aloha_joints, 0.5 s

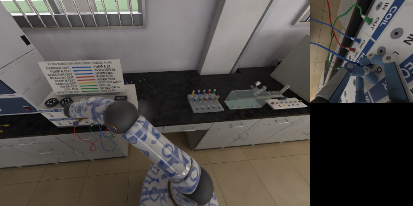R joints -55 47 6 72 -37 52 81, 481 477 141, 47 -2 -88, 88 -3 47, 13, tips 0 28 101, 8 -1 126, -8 -1 126. Torso joints 544. Base. Head -5 47. Camera 19 144 748, 68 -6 -73, -9 -100 0
[-0.954, 0.817, 0.096, 1.264, -0.638, 0.914, 1.406, 0.09, 0.000, 0.028, 0.101, 0.008, -0.001, 0.126, -0.008, -0.001, 0.126, 0.544, 0.000, 0.000, 0.000, -0.086, 0.821]

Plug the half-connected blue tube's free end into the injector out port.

[-0.952, 0.817, 0.098, 1.262, -0.635, 0.917, 1.404, 0.08, 0.000, 0.028, 0.101, -0.007, 0.000, 0.116, 0.007, 0.001, 0.116, 0.544, 0.000, 0.000, 0.001, -0.087, 0.821]
